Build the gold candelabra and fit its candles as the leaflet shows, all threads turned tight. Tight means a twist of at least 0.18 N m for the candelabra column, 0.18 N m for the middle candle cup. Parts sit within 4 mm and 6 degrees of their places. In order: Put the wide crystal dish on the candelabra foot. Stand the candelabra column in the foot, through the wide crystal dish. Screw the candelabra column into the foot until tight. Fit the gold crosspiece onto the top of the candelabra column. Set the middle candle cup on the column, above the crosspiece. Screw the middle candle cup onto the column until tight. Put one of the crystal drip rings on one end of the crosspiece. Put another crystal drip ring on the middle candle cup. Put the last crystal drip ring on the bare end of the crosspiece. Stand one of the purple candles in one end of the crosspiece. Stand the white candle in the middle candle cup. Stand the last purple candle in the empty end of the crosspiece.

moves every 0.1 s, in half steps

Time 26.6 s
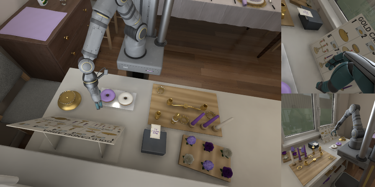C559 R459668337495599513527514405043t512511604i517567605m504568605e481567407

R641484478496482496500
R639484477496484496500
R639484477494484497500
R639486477493486496500
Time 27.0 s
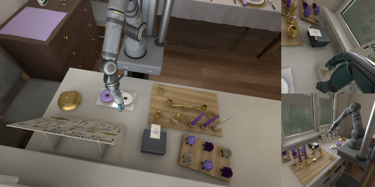C559 R486665333495599510537511408043t512511604i517567605m504568605e489564409

R641488478493488496500
R639488480493490496500
R639488480496490496500
R639488480496492496500
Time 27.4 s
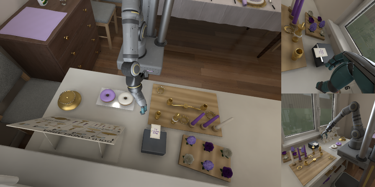C559 R512663329496600506544507410043t512511604i517567605m504568605e496564408

R641490481496494496500
R641492484494494497500
R638498487494496497500
R633500487496496496500
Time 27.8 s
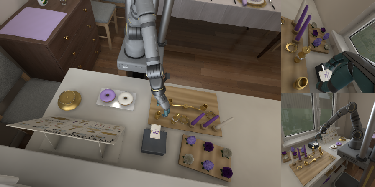C559 R539662325498600502548503412043t512511604i517567605m504568605e505566404

R617506492496498496500
R597512495
R568524501497500497500
R541530500
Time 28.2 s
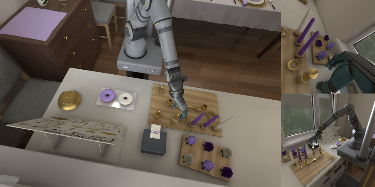C559 R558664324499600501548501412043t512511604i517567605m504568605e517569401

R517522499
hold
hold
hold
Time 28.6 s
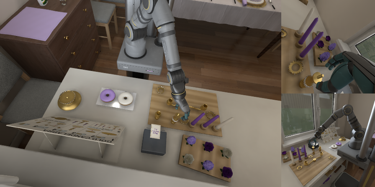C559 R561667324500600500548500412043t512511604i517567605m504568605e518570400

hold
hold
hold
R494498500
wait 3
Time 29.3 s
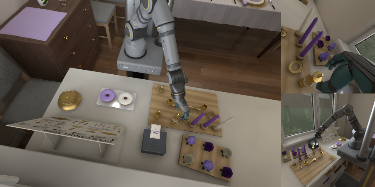C559 R560667324500600500548500412043t512511604i517567605m504568605e518570400

R500518500500498500500t500502500i500499500m500498500
R501538499t500505500i500497500m500499500
R500552500t500502500i500499500m500498500
R500554500
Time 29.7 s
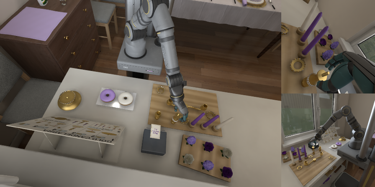C559 R561674324500600500549500413039t513514604i517565606m504566605e519573396

R499546501t500499500
R499536499
R499520499
hold
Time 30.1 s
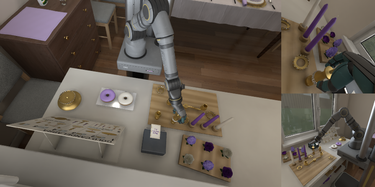C559 R561681324500600500549500413040t512513604i517566605m504566605e519576392

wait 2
Rt500505500i500495500m500496500
hold
Ri500495500m500496500
Rt500504500i500494500m500496500
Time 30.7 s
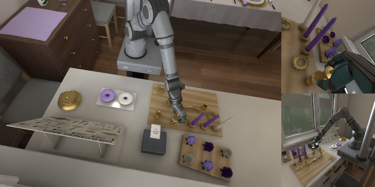C559 R561680324500600500549500413032t513517604i517561605m504562605e519576392

Rt500504500i500494500m500496500
Rt500504500i500494500m500496500
Rt500504500i501494500m500496500
Rt500504500i501494500m500496500
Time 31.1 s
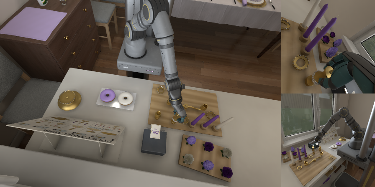C559 R561680324500600500549500413022t513521605i517554606m504557605e519576392

Rt500504500i500494500m500496500
Rt500504500i500494500m500496500
Rt500505500i500498499m500496500
Rt500500499i500499499m500496500
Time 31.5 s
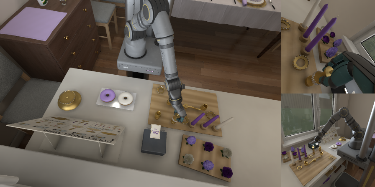C559 R561680324500600500549500413014t513524605i518550606m504553605e519576392

Rt500500499m500496500
Rm500496500
Rt500504500i500498500m499500500
Rt501511498i499494498m500499499
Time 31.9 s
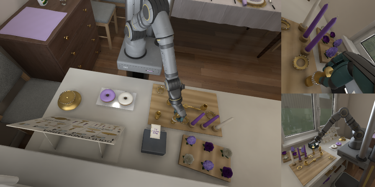C559 R561680324500600500549500413014t512524604i518550606m503550605e519576392

Rt501515496i499492497m500498498
Rt501513496m500497498
R497492500i500491497m500495498
R497478500
